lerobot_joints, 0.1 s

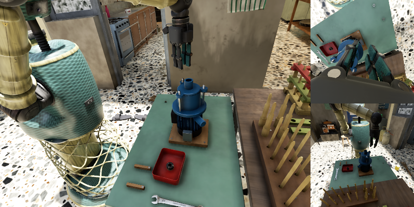R joints 143 4 55 89 -33 -73 91, 663 162 317, -1 0 -100, 53 85 0, 29. Torso joints 448. Camera 891 -493 597, -42 71 -57, 89 43 -13
{"j1.pos": 142.6, "j2.pos": 3.9, "j3.pos": 55.1, "j4.pos": 89.0, "j5.pos": -33.3, "j6.pos": -73.4, "j7.pos": 90.6, "grip.pos": 26, "t1.pos": 448.4}

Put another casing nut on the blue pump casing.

{"j1.pos": 140.8, "j2.pos": 0.2, "j3.pos": 59.5, "j4.pos": 86.4, "j5.pos": -34.3, "j6.pos": -74.7, "j7.pos": 84.5, "grip.pos": 29, "t1.pos": 448.6}
